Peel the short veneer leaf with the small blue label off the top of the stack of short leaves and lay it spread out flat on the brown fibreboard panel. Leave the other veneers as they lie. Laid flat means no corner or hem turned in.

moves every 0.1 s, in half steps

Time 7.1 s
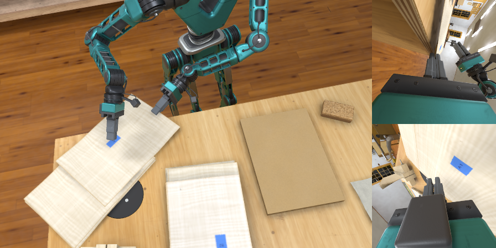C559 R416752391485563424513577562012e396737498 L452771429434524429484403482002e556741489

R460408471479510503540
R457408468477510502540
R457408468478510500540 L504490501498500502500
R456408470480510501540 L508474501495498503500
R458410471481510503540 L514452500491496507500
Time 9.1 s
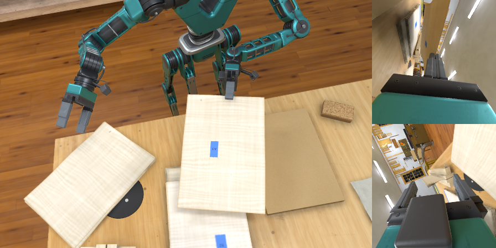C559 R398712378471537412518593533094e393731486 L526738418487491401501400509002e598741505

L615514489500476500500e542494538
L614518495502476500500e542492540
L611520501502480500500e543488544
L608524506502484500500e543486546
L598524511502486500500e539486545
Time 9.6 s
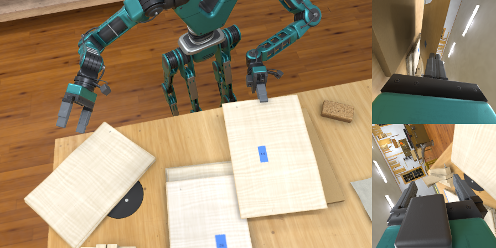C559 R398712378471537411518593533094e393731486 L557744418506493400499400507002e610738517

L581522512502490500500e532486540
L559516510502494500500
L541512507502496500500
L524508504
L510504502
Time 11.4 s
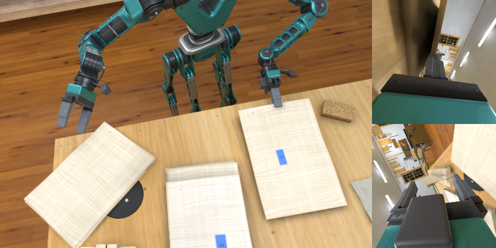C559 R398712378471537412518593533094e393731486 L570758421510518402502402482002e617734524

L500532502524498502500
L500530502524498504500e505484483
L500526502522500504500
L500522502516500503500
L500514500512500500540
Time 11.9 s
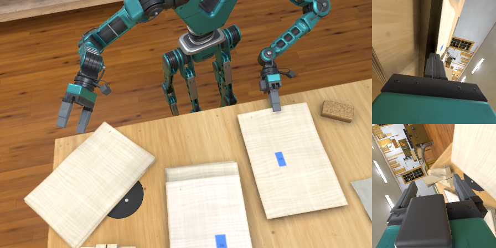C559 R398712378471537412518593533094e393731486 L570765421510535407504406465002e618731521

L500508500508500499500
hold
hold
hold
hold
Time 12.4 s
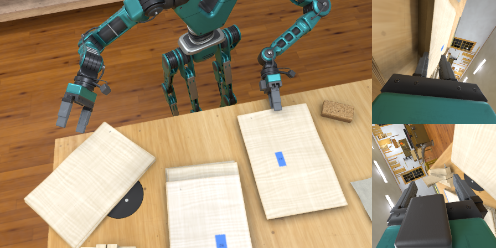C559 R398712379471537411518593533094e393731486 L570764421510536407503407464034e618730520

hold
hold
hold
hold
L498522524506502503500
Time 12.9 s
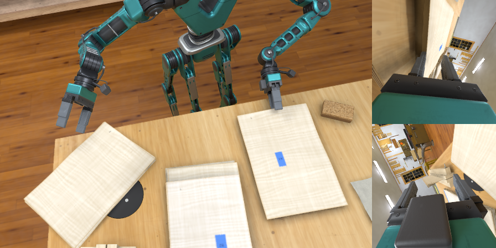C559 R398712379471537412518593533094e393731486 L570763421510534407503406466040e618730520

L495518540
L487496551502504502500
L481468552497506504540
L477438541491508503540
L477430530489506502540
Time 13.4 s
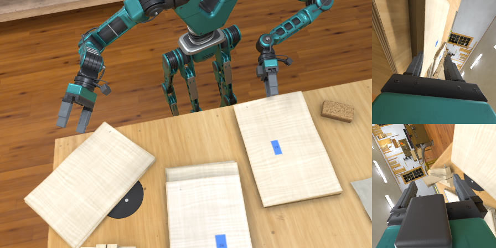C559 R398712379471537412518593533094e393731486 L565754432505530405503405470057e622729527

L482444521489504502540e509486506
L487464514494504501533
L493482507
hold
hold
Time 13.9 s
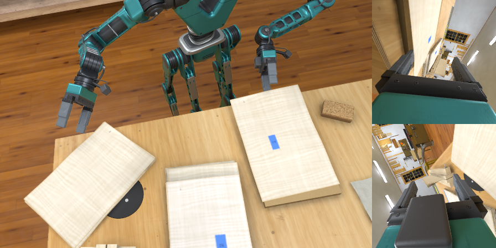C559 R398712378471537412518593533094e393731486 L563747435502527404503404473094e623727528

hold
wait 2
L506506491
L510514477504500499500
L514520466508500499500
L517522460508500499500
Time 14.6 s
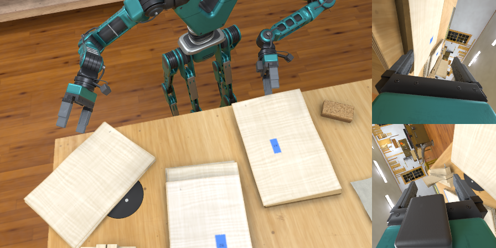C559 R398712378471537412518593533094e393731486 L565750431503530405503405470094e623726526

L519524459509500497500
L519526459511500498500
L517530462510502500500
L511530469510502500500
L507528483508500499500
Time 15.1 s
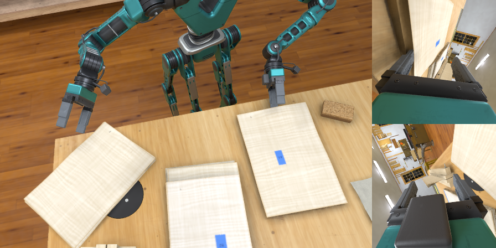C559 R398712379471537412518593533094e393731486 L569757420502538407501407462093e621725520

L503528494506500499500
L502530498
hold
hold
L504516501502498500500
L504504503496498499500e501502504
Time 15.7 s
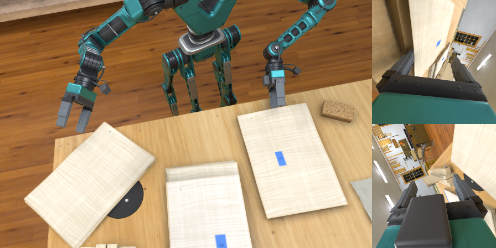C559 R398712379471537411518593533094e393731486 L569757419502539408501408461093e621724520

L503490507486498500500
L502478513478500500500
L499472516478500500500
R500500500 L499480520484500499500
L498490522490500498500
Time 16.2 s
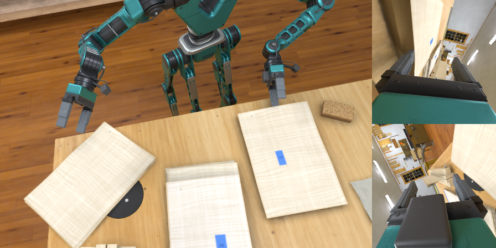C559 R398712378471537412518593533094e393731486 L569752423502524403501403476094e622728525

L498498524498500500500
L499508518506500501500
L496520510512500500500
L498528502514500500500
L501530496516500501500
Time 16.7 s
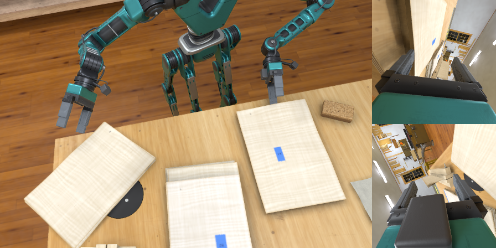C559 R398712378471537412518593533094e393731486 L569756427502530405501405470094e622727527

L501528494514500500500
L499522496510500500500
L500512498506500499500
L502504500
hold
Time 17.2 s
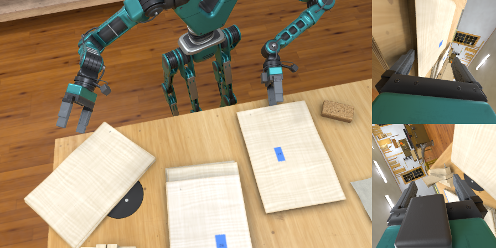C559 R398712378471537412518593533094e393731486 L569760426502538407501407462094e622727525

L500500500
L500500502
L499498516
L499494532
L498478544e514486525
L498458548e520476526
